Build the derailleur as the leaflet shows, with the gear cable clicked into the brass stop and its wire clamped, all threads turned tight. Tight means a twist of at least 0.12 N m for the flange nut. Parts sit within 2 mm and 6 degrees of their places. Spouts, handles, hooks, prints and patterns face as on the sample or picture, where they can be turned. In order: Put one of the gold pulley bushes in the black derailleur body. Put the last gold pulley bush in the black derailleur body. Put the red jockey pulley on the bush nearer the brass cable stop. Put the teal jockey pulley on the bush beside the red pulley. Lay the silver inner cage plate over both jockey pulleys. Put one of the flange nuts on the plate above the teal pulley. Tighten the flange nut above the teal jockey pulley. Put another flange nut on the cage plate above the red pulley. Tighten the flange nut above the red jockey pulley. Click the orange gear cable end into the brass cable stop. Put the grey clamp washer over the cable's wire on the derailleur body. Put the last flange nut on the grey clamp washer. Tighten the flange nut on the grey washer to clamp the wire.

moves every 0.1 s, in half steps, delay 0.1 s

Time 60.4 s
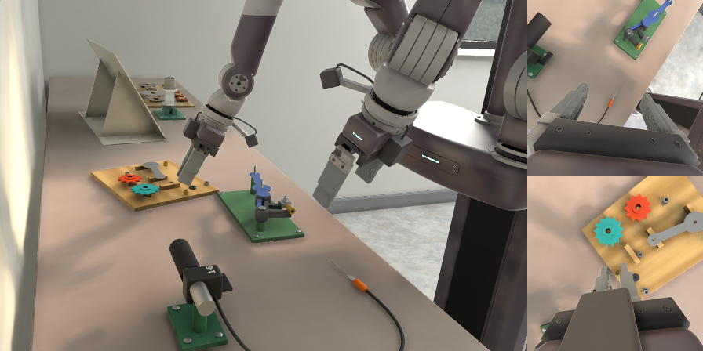C520 R465593492459591491478500598020e516477503 L532563416478590537569487572094e580453414

R502500501
R502510501
R501520503
R501524503
R502520501500502500500
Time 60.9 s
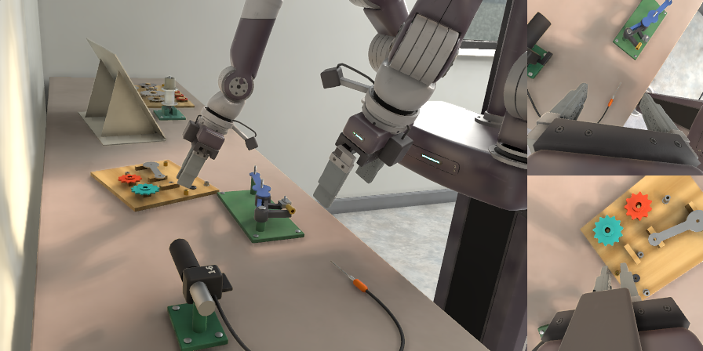C520 R464596492459591491478500598020e514480503 L532563416478590537569487572094e580453414

R502514501
R502510501
R502506501
hold
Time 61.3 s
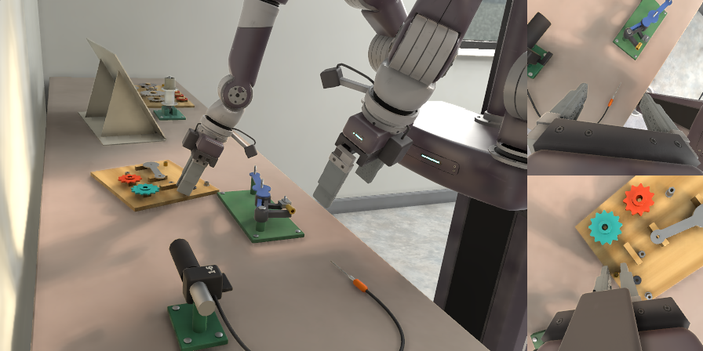C520 R464599492459591491479500598020e513482502 L532563416478590537569487572094e580453414

hold
R502498501500500500480
hold
hold
